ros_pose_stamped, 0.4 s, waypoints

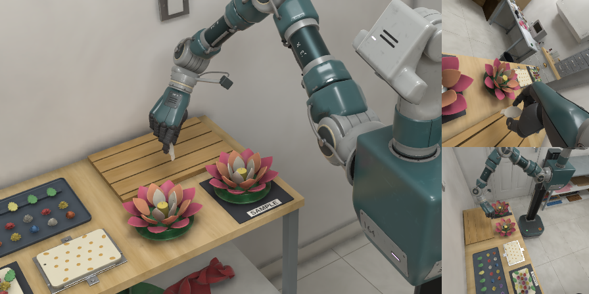R 281 -602 128, 18 -13 -98, 70 71 3, 15, tips 15 26 124, 16 67 125, 6 44 65, -10 42 57, -22 41 52. Base. Camera 659 681 1035, -30 -76 -57, -91 40 -5
pose: {position: {x: 0.2813, y: -0.6024, z: 0.1284}, orientation: {x: 0.377, y: 0.920, z: -0.026, w: 0.107}}
gripper: {position: 0.0148}
thumb: {thumb_x: 0.0150, thumb_y: 0.0258, thumb_z: 0.1241}
index: {index_x: 0.0156, index_y: 0.0671, index_z: 0.1250}
middle: {middle_x: 0.0063, middle_y: 0.0442, middle_z: 0.0647}
ring: {ring_x: -0.0103, ring_y: 0.0415, ring_z: 0.0574}
little: {little_x: -0.0216, little_y: 0.0407, little_z: 0.0524}
base: {forward: 0.0000, left: 0.0000, turn_left: 0.000}

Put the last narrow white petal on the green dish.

pose: {position: {x: 0.3810, y: -0.4882, z: 0.1225}, orientation: {x: 0.170, y: 0.981, z: 0.003, w: 0.094}}
gripper: {position: 0.0000}
thumb: {thumb_x: 0.0159, thumb_y: 0.0310, thumb_z: 0.1231}
index: {index_x: 0.0162, index_y: 0.0614, index_z: 0.1239}
middle: {middle_x: 0.0063, middle_y: 0.0442, middle_z: 0.0646}
ring: {ring_x: -0.0105, ring_y: 0.0417, ring_z: 0.0571}
little: {little_x: -0.0213, little_y: 0.0407, little_z: 0.0523}
